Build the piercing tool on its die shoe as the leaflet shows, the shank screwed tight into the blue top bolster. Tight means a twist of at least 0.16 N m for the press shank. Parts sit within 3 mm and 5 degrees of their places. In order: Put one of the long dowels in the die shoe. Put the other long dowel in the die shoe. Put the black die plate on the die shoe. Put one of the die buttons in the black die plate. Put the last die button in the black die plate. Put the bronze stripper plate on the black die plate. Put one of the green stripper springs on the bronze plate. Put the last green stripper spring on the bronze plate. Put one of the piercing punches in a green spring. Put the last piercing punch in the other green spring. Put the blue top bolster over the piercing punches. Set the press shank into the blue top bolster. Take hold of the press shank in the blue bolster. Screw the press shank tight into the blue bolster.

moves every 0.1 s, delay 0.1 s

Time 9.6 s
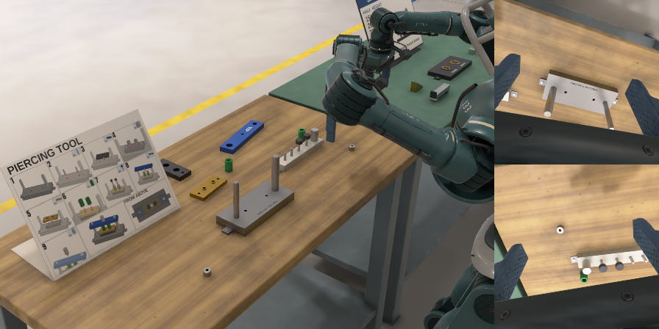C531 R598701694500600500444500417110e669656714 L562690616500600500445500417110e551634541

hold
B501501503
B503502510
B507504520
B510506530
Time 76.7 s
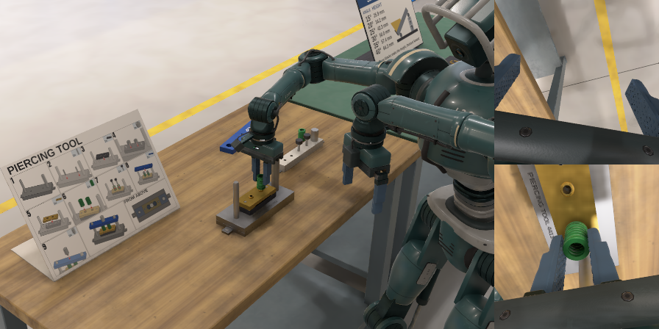C531 R513742637500600500422500562023e552682701 L563690542500600500537499407110e618634490

R500505500
R500504500
R500502500
hold
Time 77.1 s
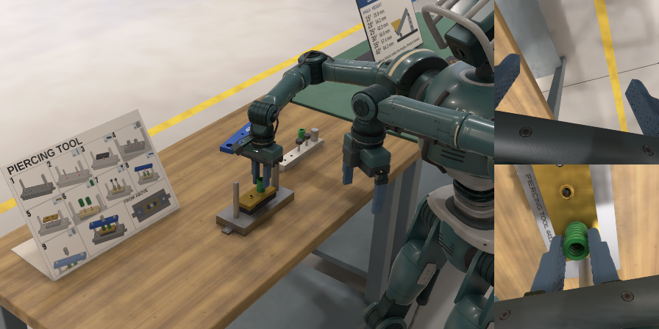C531 R513744637500600500422500562023e552682701 L563690542500600500537499407110e618634490

hold
R500500500500500500510
hold
hold
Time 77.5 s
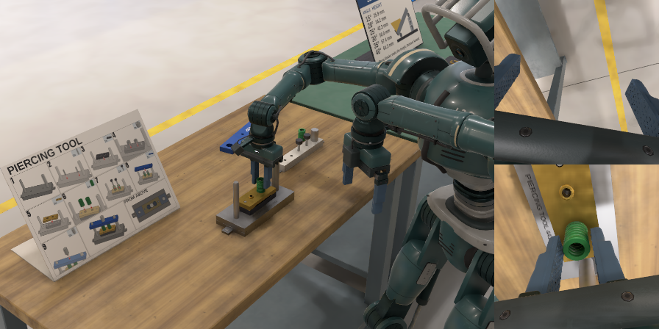C531 R513744637500600500422500562033e552682701 L563690542500600500537500407110e618634490

hold
R500499500
R500493500
R500484500
R500470501
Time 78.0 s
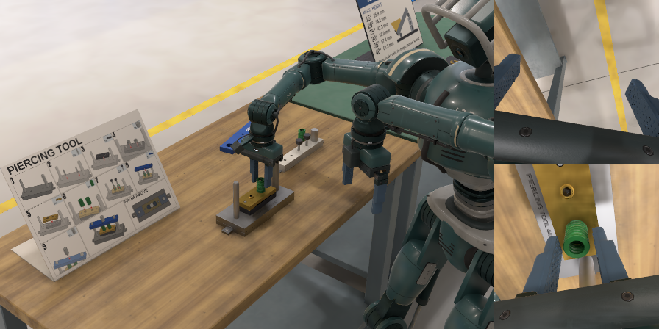C531 R513742637500600500422500562033e552682701 L563690542500600500537499407110e618634490

R501458503
R505455512500496500500
R510461525500492499510
R514479538500489499500
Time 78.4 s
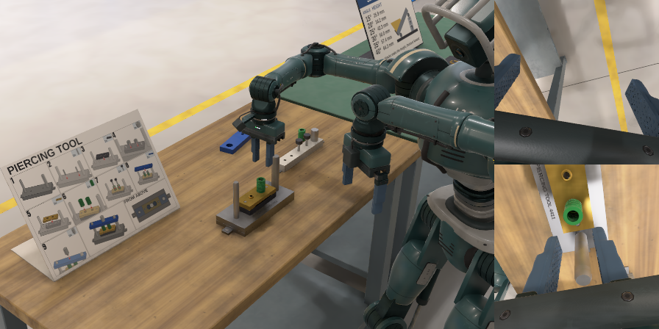C531 R514726641500600500419500559034e553678703 L563690541500600500537500407110e618634490

R516497547500486500500
R517508551500485500500
R518511550500485500500
R518513550501485500500
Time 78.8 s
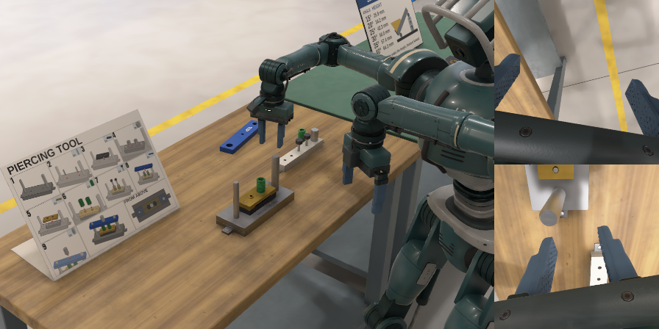C531 R521724660500600500409500542043e567675716 L563690542500600500537500407110e618634490

R518513550501485500500
R517513550500485500500
R517513550500485500500
R518513551501485500500e542491512
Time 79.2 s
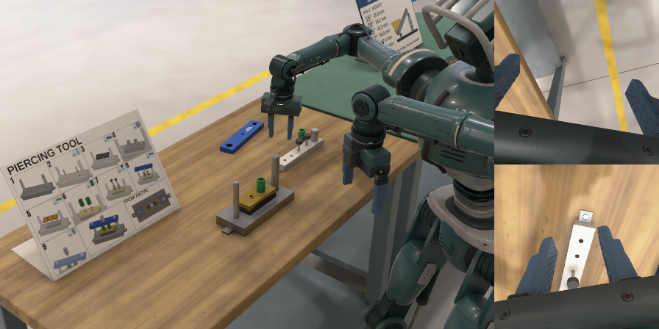C531 R529730681499600500402500521043e586671726 L563690542500600500537500407110e618634490

R518512551501485500500e541492509
R517512550500485500500e537493506
R518513550500485499500e535492504
R518513550500485500500e532494502
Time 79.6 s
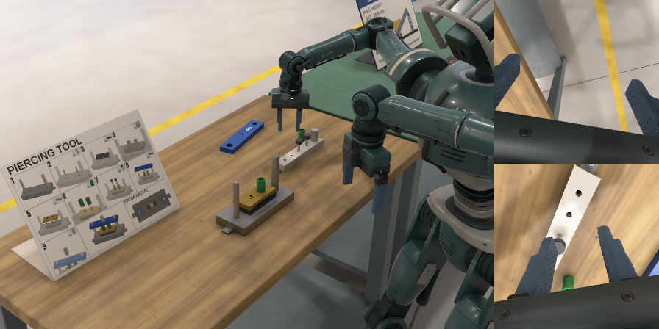C531 R537735702500600500400500499043e603667730 L563690542500600500537500407110e618634490

R518513551501485500500
R517512550501485500500
R517513550501485500500
R516515546500486500500
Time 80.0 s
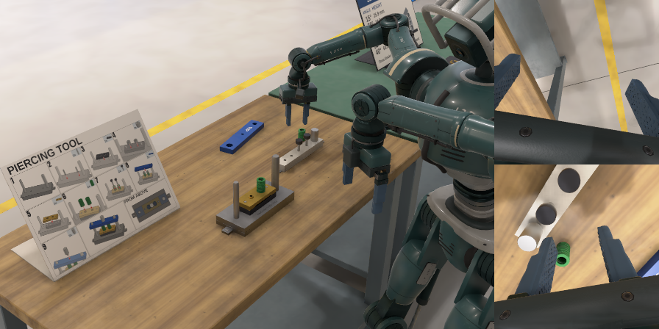C531 R544740724500600500403500478043e615664731 L563690542500600500537500407110e618634490

R514518539500488500500e508504500
R509518525500493500500
R503516511501497500500
R500510502
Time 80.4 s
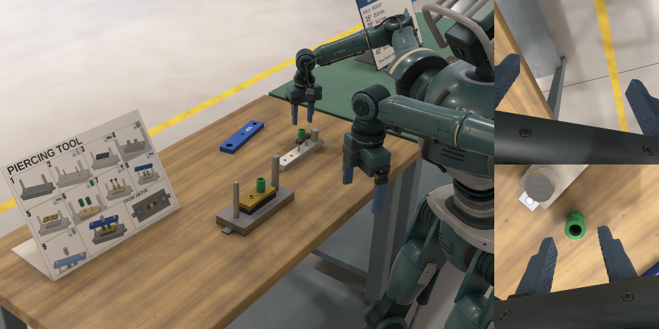C531 R549747738500600500407499464043e619665730 L563690542500600500537500407110e618633490

hold
hold
hold
R501504500
R501509500
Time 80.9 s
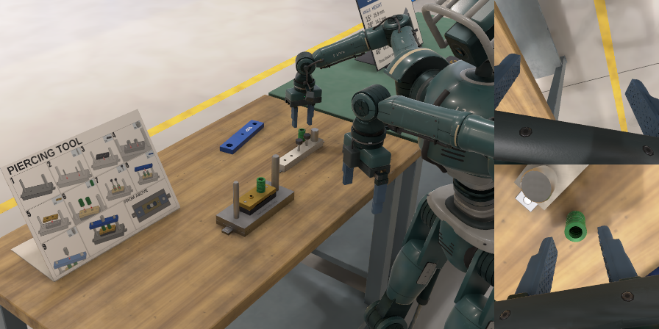C531 R549749738500600500407500464043e618665731 L563690542500600500537500407110e618633490

R501516500
R500519500
R500517499
R500511499
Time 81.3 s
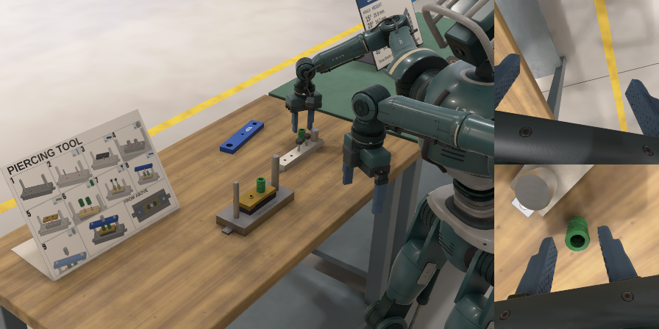C531 R550755738500600500407500464043e616666731 L563690542500600500537500407110e618633490

R500505500
hold
hold
hold
R500500500500499500460
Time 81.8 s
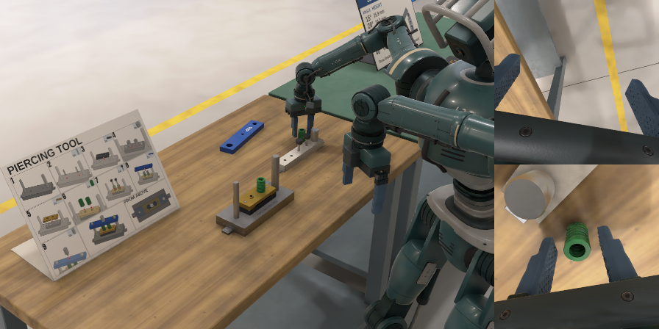C531 R550758738500600500407500464043e615666731 L563690542500600500537500407110e618633490

R500500500500499500460
R500500500500500500462
hold
hold
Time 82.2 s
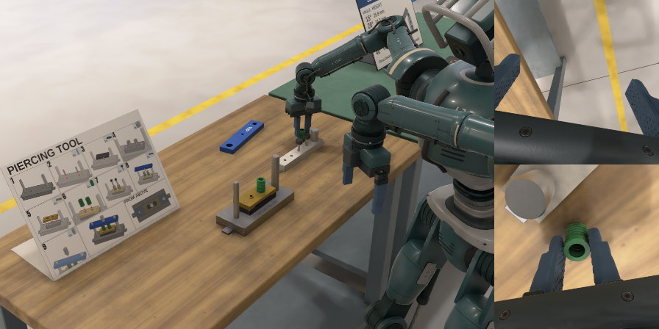C531 R550758738500600500407500463024e615666731 L563690542500600500537500407110e618633490

hold
R500496500
R499489500
R494482493500502500500e504501500
R485477480500506500500
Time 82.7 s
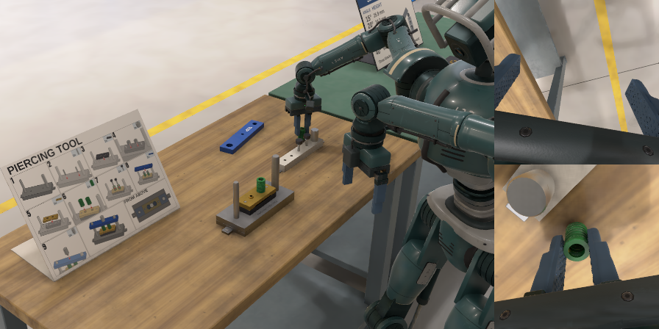C531 R549756738500600500407500463023e615666731 L563690542500600500537499407110e618633490

R476478468500510500500
R470484461500512500500
R467489456499513500500
R468490455499514500500
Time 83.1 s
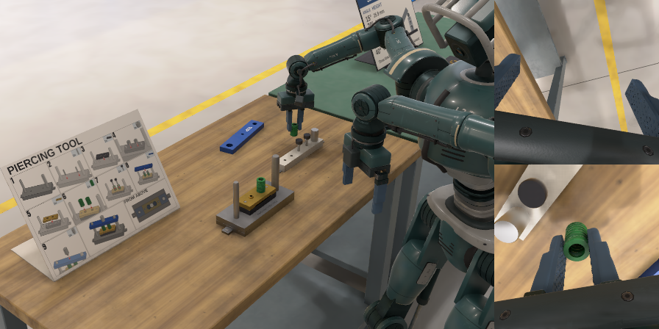C531 R540748726500600501403500476023e610666731 L563690542500600500537499407110e618633490

R469489455500514500500e466510496
R470489454500514500500e465511494
R471489452500514500500
R473489451500514500500
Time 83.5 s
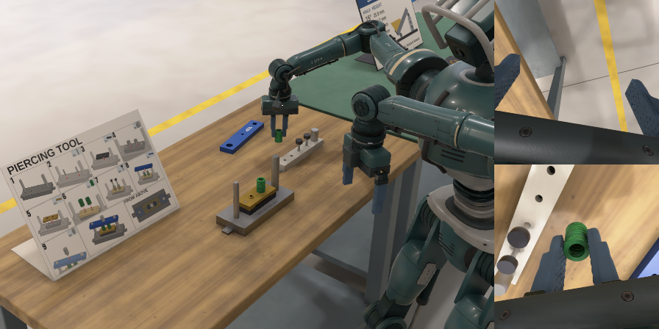C531 R527743707500600500400500496023e596670729 L563690542500600500537499407110e618634490

R475489451500514500500
R478489450500514500500
R480489449500514500500
R483489447500514500500
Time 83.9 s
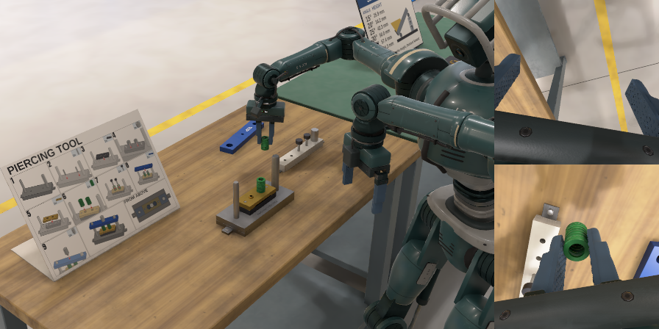C531 R516739686500600501401500516023e580673724 L563690542500600499537499407110e618634490

R486489447500514500500
R489489446499514501500
R492489446499514501500e467500473
R494489445500514500500e467497470
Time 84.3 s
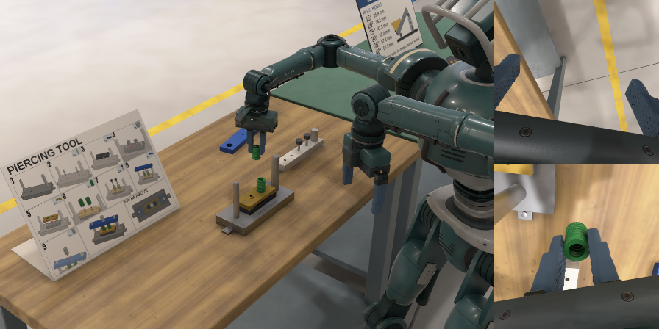C531 R510734664500600501407500536023e564676714 L563690542500600499537499407110e618634490

R495490445500513500500e469499468
R496491445500513500500
R496500450500512500500
R497516459500510500500
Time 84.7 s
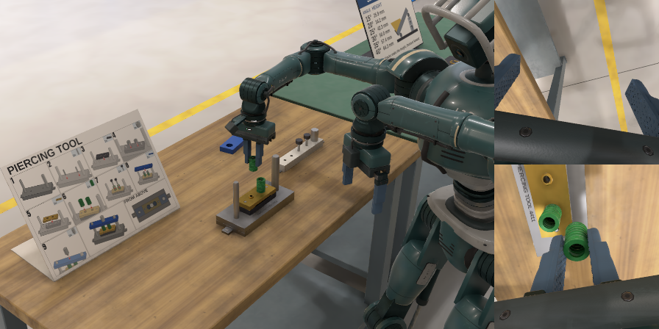C531 R507730640500600501415500553023e551675701 L563690542500600499537499407110e618634490

R498527473499507500500
R499525488
R500515498
R500506501500500500500
